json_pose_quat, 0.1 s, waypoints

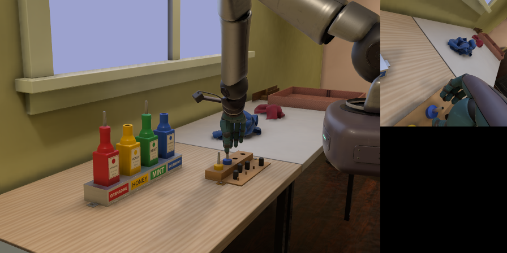R 423 -396 84, 0 0 -100, 18 -98 0, 41, tips 15 19 124, 21 75 125, 4 76 125, -12 76 122, -28 77 109. Base. Camera 190 869 458, 26 -94 -24, -96 -27 1
{"arm": {"position": [0.423, -0.396, 0.084], "rotation": [0.000, 0.996, 0.090, -0.002], "gripper": 0.041, "thumb": [0.015, 0.019, 0.124], "index": [0.021, 0.075, 0.125], "middle": [0.004, 0.076, 0.125], "ring": [-0.012, 0.076, 0.122], "little": [-0.028, 0.077, 0.109]}, "base": [0.000, 0.000, 0.000]}

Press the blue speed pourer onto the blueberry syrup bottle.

{"arm": {"position": [0.423, -0.396, 0.044], "rotation": [0.000, 0.995, 0.098, -0.001], "gripper": 0.031, "thumb": [0.015, 0.024, 0.124], "index": [0.021, 0.069, 0.125], "middle": [0.004, 0.070, 0.125], "ring": [-0.012, 0.067, 0.122], "little": [-0.028, 0.070, 0.109]}, "base": [-0.001, -0.001, 0.000]}
